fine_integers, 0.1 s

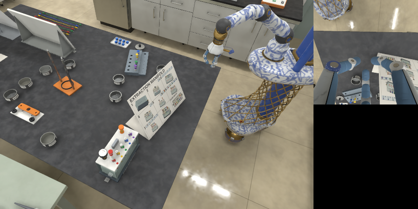R 582 294 1091, 1 0 -100, 78 63 1, 28, tips 0 -22 147, 19 11 147, -19 11 147. Base. Camera 890 1324 1924, 1 -63 -78, -100 -6 4
58246,29396,109056,13484,28288,35,2793,0,-2198,14668,1913,1111,14653,-1882,1097,14681,0,0,0

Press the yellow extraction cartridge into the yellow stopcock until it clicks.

58294,29244,109077,13492,28297,56,2769,0,-2120,14676,1888,1049,14694,-1848,1080,14731,1589,-5417,44
